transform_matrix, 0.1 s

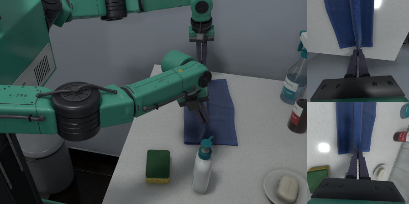R 556 137 93, 35 21 -91, 92 11 37, 4. L 516 422 92, 9 5 -99, -98 -15 -10, 5. Camera 562 -570 778, -16 73 -67, 98 22 0
right matrix: -0.184 0.920 0.345 0.556 0.970 0.114 0.213 0.137 0.156 0.374 -0.914 0.093; gripper: 0.004
left matrix: 0.153 -0.984 0.093 0.516 -0.988 -0.150 0.046 0.422 -0.032 -0.099 -0.995 0.092; gripper: 0.005

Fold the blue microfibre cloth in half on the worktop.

right matrix: -0.186 0.915 0.358 0.564 0.969 0.110 0.223 0.140 0.165 0.388 -0.907 0.089; gripper: 0.000
left matrix: 0.153 -0.984 0.095 0.521 -0.988 -0.150 0.047 0.423 -0.032 -0.101 -0.994 0.087; gripper: 0.000
